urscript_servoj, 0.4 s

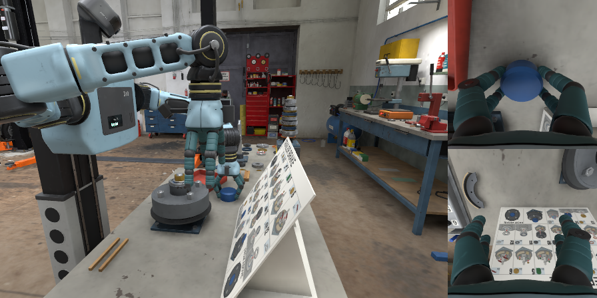R joints 105 60 -90 96 98 -101 -54, 483 -307 1102, 0 0 -100, 0 100 0, 112, tips 19 -66 131, 19 66 131, -19 66 131, -19 -66 131. L joints 77 29 -98 91 78 -76 -118, 473 94 861, 0 0 -100, 100 -3 0, 47, tips 20 30 130, 19 -33 131, -19 -33 131, -19 31 131. Torso joints 731. Base. Camera 584 -749 1258, -15 96 -25, 99 15 -1
servoj([1.8257, 1.0558, -1.5783, 1.6785, 1.7186, -1.7691, -0.9338]) # right
rq_move(0) # right
set_thumb([0.019, -0.066, 0.131]) # right
set_index([0.019, 0.066, 0.131]) # right
set_middle([-0.019, 0.066, 0.131]) # right
set_ring([-0.019, -0.066, 0.131]) # right
servoj([1.3439, 0.5137, -1.7024, 1.5891, 1.3622, -1.3327, -2.0602]) # left
rq_move(147) # left
set_thumb([0.020, 0.030, 0.130]) # left
set_index([0.019, -0.033, 0.131]) # left
set_middle([-0.019, -0.033, 0.131]) # left
set_ring([-0.019, 0.031, 0.131]) # left
set_torso([0.731])
set_base([0.000, 0.000, 0.0000])

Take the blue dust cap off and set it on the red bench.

servoj([1.3434, 0.5127, -1.7040, 1.5897, 1.3587, -1.3315, -2.0567]) # left
rq_move(119) # left
set_thumb([0.020, 0.039, 0.130]) # left
set_index([0.019, -0.042, 0.131]) # left
set_middle([-0.019, -0.042, 0.131]) # left
set_ring([-0.019, 0.040, 0.131]) # left
